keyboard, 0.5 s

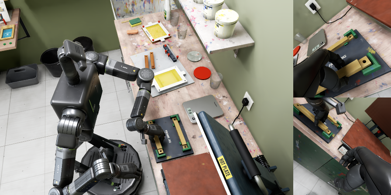R -145 1241 486, 0 100 0, 95 0 33, 39, tips 15 20 124, 21 74 125, 4 74 125, -12 74 122, -27 76 109. L -3 1332 720, 4 100 -5, -96 2 -29, 20, tips 15 -29 124, 24 -64 125, 6 -64 125, -10 -43 55, -22 -42 51. Base. Camera 1383, -4 79 61, 100 5 0

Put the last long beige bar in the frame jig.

L> f17 s1 i2 x15
